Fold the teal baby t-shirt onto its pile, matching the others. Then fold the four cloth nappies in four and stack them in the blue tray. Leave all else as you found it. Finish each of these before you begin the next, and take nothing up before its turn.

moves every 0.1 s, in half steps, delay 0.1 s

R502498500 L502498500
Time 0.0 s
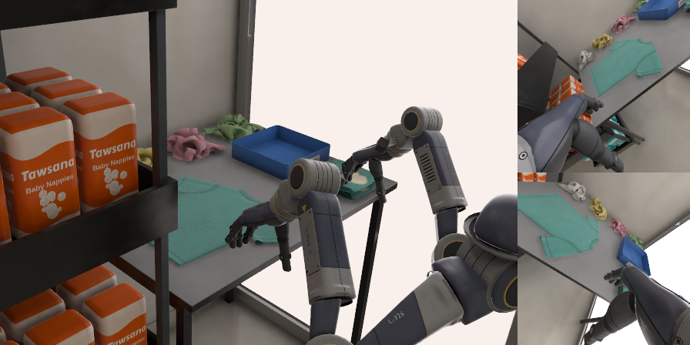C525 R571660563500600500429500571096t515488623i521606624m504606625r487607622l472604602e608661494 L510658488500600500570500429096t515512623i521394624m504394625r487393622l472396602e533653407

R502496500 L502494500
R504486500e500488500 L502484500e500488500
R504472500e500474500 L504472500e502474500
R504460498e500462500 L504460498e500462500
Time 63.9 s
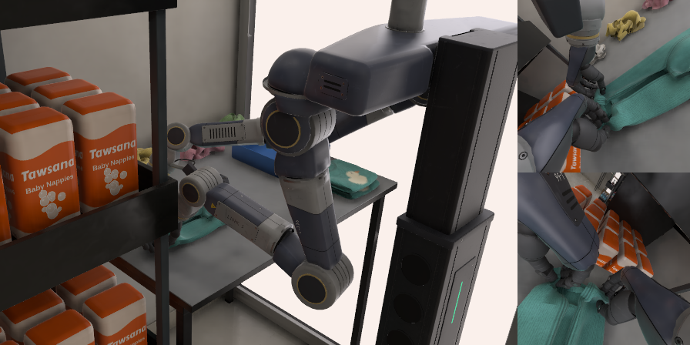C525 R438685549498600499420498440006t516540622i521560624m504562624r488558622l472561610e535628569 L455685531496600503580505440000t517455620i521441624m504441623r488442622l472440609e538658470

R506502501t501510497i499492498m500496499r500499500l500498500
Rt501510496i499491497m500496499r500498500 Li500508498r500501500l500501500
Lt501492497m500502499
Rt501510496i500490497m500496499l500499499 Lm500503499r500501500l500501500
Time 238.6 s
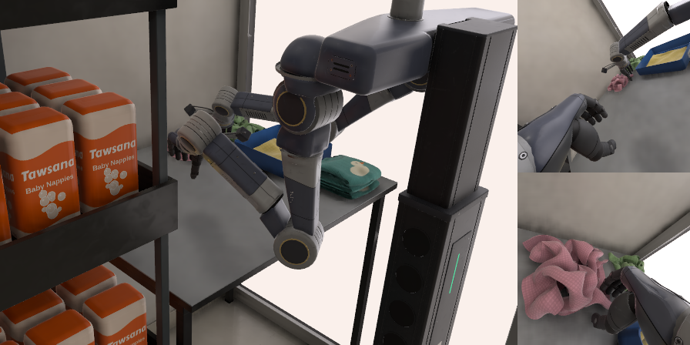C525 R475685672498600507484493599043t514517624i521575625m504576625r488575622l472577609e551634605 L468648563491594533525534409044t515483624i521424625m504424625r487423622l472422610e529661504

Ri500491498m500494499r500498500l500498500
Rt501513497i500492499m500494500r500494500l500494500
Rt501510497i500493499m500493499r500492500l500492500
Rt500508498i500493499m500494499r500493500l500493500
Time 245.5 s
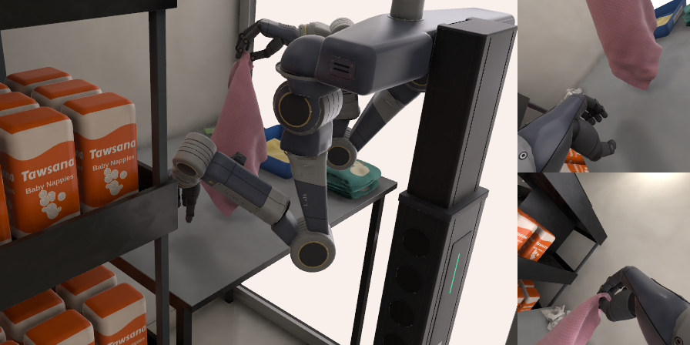C525 R495588587429570504430429504000t516545622i522558626m504555625r488550622l473552609e561647595 L467663536497599510534511406044t515483624i521424625m504424625r487423622l472422610e535660501

R490500501500522498500
R490500501500522498500
R492500503500522500500
R491502505500522500500
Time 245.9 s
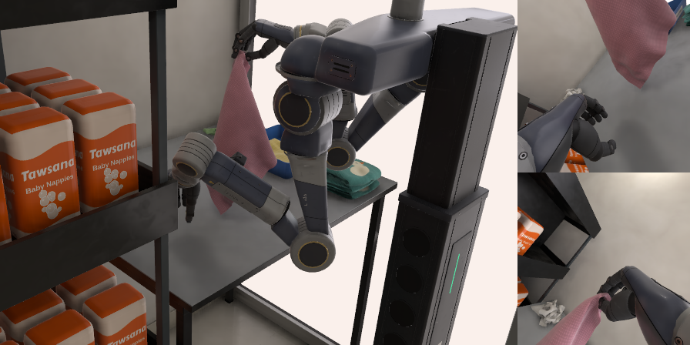C525 R493589588431571514431429515000t516545622i522558626m504555625r488550622l473552609e558646593 L467663536497599510534511406044t515483624i521424625m504424625r487423622l472422610e535660501

R489502505500522500500
R487504507500522500500
R483508510500526498500
R477510514500530498500
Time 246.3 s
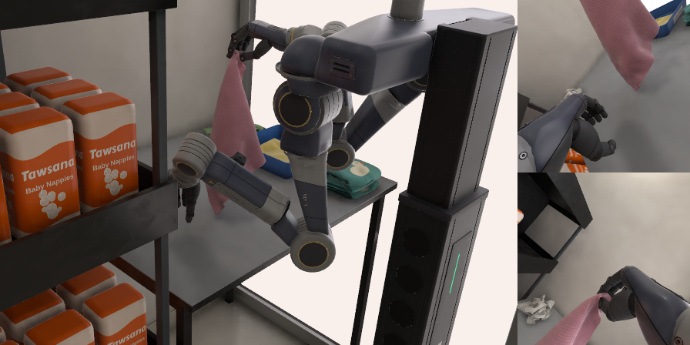C525 R490590590434571526434430526000t516545622i522558626m504555625r488550622l473552609e557645590 L467663536497599510534511406044t515483624i521424625m504424625r487423622l472422610e535660501

R474510516500528498500
R474512518500522498500
R472516521498518500500
R471522525498514500500
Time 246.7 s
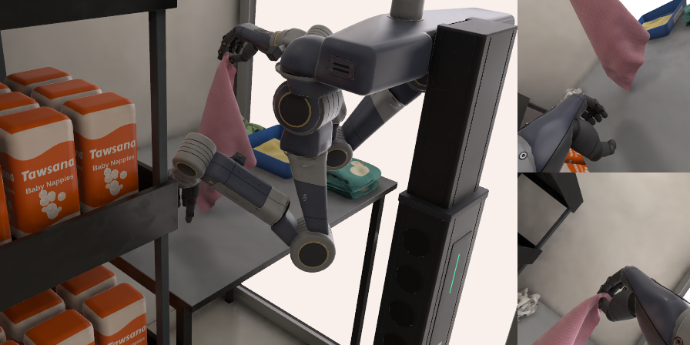C525 R484592594442572538439431539000t516545622i522558626m504555625r488550622l473552609e554644588 L467664536497599510534511406044t515483624i521424625m504424625r487423622l472422610e535660501

R469526527500514498500
R467530529500514500500
R465534529500512500500
R465538529498510500500
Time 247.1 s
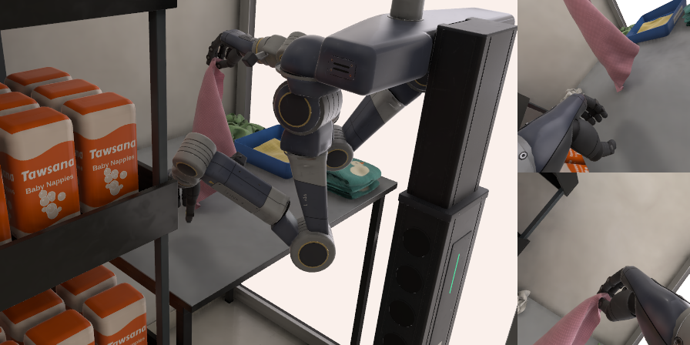C525 R477598600447573544443432546000t516545622i522557626m504555625r488550622l473552609e555644589 L467663536497599510534511406044t515483624i521424625m504424625r487423622l472422610e535660501

R467540531498508500500
R467542533500508500500
R467542533500506500500
R467542531498504500500
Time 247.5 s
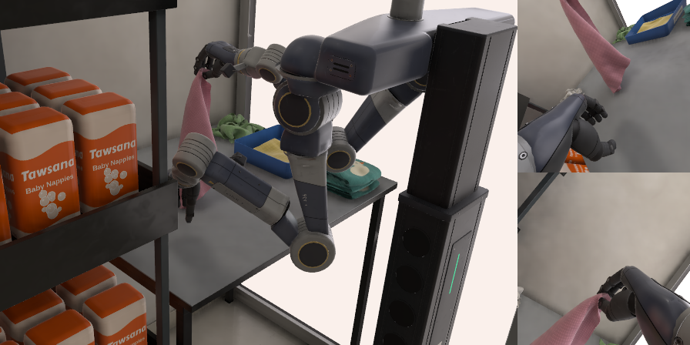C525 R469607607451574547446433551000t516545622i522557626m504555625r488550622l473552609e557646589 L467663536497599510534511406044t515483624i521424625m504424625r487423622l472422610e535660501

R471542531
R473542531500502498500
R473542531498500498500
R473542531
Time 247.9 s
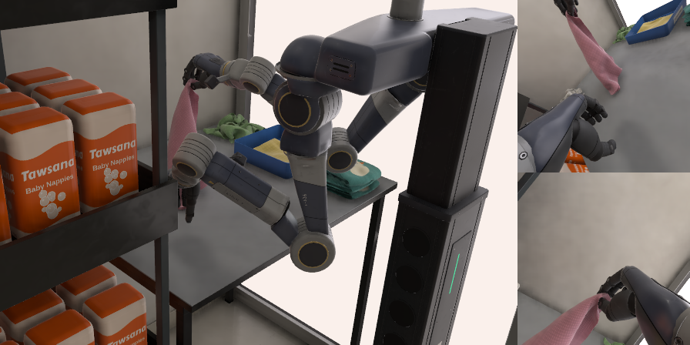C525 R461617614453575547447434552000t516545622i522557626m504555625r488550622l473552609e559646591 L467663536497599510534511406044t515483624i521424625m504424625r487423622l472422610e535660501

R473546531498498500500
R473546529498498498500
R475548530498496498500
R475548530498496500500
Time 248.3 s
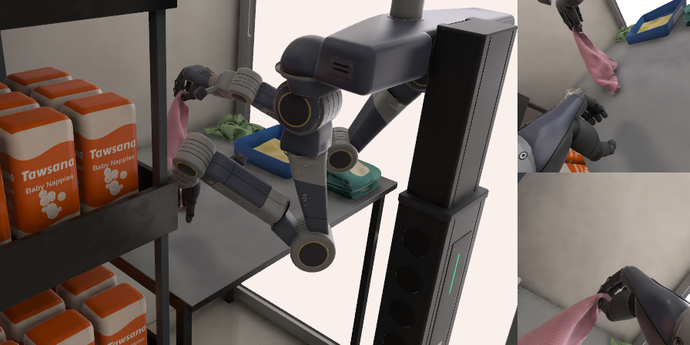C525 R454627621454576546445435553000t516545622i522557626m504555625r488550622l473552609e559647592 L467663536497599510534511406044t515483624i521424625m504424625r487423622l472422610e535660501

R475550530498496498500
R475548530498496498500
R475548530496496500500
R475548528496496500500
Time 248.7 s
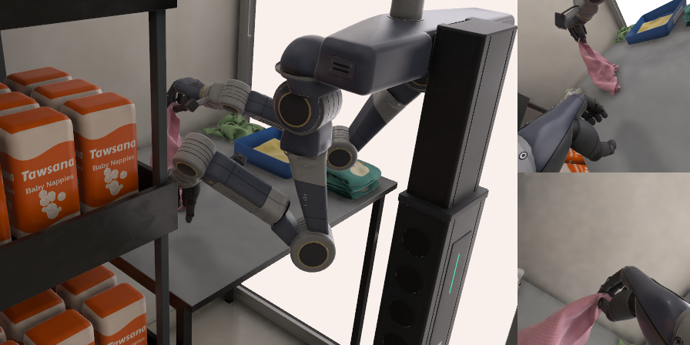C525 R448639627454578543442437552000t516545622i522557626m504555625r488550622l473552609e560646594 L467663536497599510534511406044t515483624i521424625m504424625r487423622l472422610e535660501

R477548528498496498500
R477546528500496498500
R477546528498494500500
R479548528498494500500
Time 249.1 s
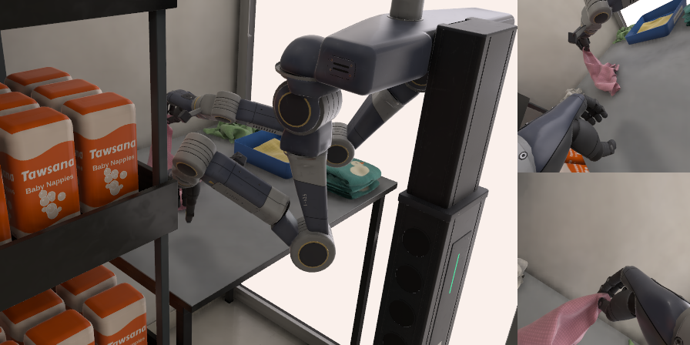C525 R442650633454579540440439552000t516545622i522557626m504555625r488550622l473552609e558645596 L467663536497599510534511406044t515483624i521424625m504424625r487423622l472422610e535660501

R481546530498494500500
R481546530498494498500
R483548530500494498500
R483548530500494500500
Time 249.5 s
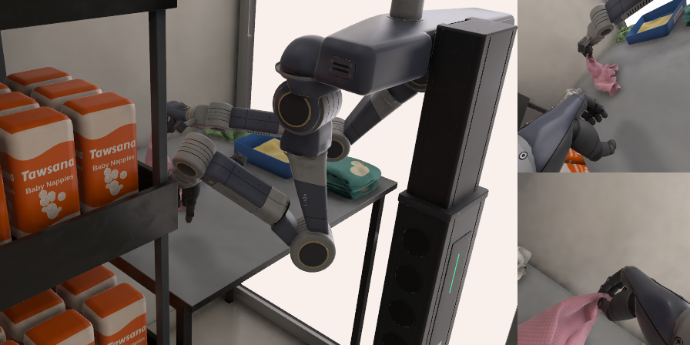C525 R436661640454580537437441550000t516545622i522557626m504555625r488550622l473552609e555642599 L467663536497599510534511406044t515483624i521424625m504424625r487423622l472422610e535660501

R483546530498492500500
R485542527498492500500
R494526518
hold
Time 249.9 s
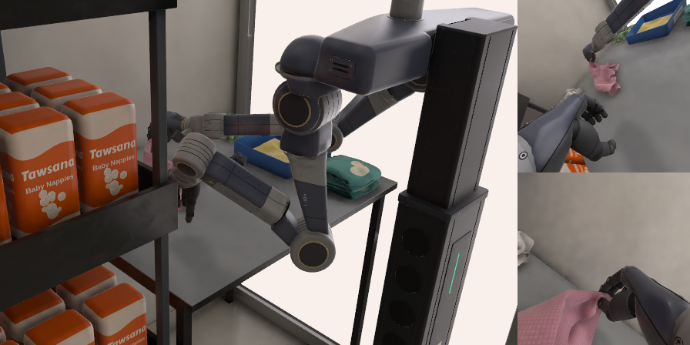C525 R432671646452581534434441547000t516545622i522557626m504555625r488550622l473552609e551637602 L467663536497599510534511406044t515483624i521424625m504424625r487423622l472422610e535660501

hold
hold
hold
hold
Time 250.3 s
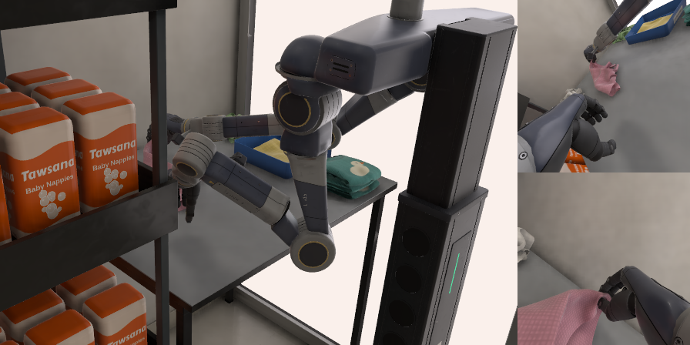C525 R432673647452581534434441546000t516545622i522557626m504555625r488550622l473552609e550636602 L467663536497599510534511406044t515483624i521424625m504424625r487423622l472422610e535660501

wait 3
R509458495
R513422491502498500500e521516508
R517410488502498502500
R517414486502496502500
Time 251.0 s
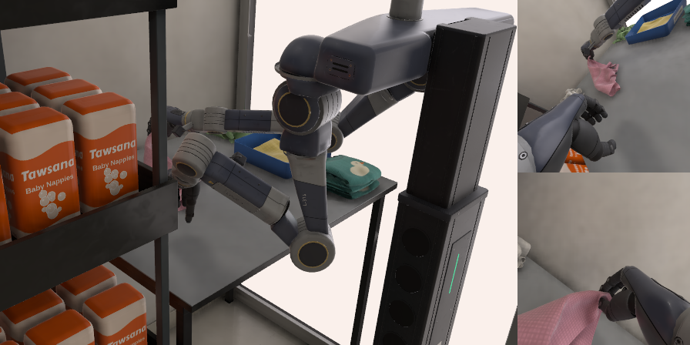C525 R433664646452581534434441546000t516545622i522557626m504555625r488550622l473552609e553638602 L467664536497599510534511406044t515483624i521424625m504424625r487423622l472422610e535660501

R518414484502496502500
R518416482502496502500
R522418482502496502500
R522420480502496502500
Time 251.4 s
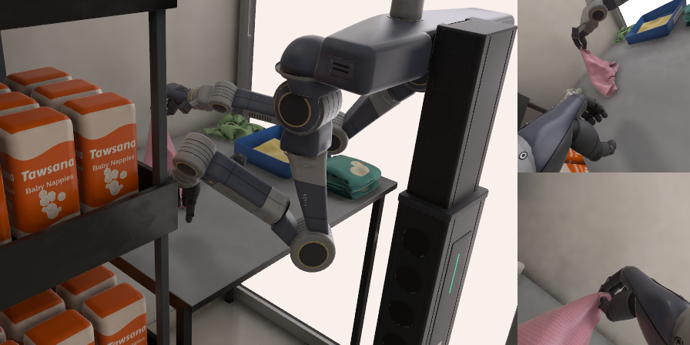C525 R436646643449579533434439543000t516545622i522557626m504555625r488550622l473552609e556640604 L467663536497599510534511406044t515483624i521424625m504424625r487423622l472422610e535660501

R524422478502496504500
R524424478502496504500
R524428478502496504500
R526428476504496504500
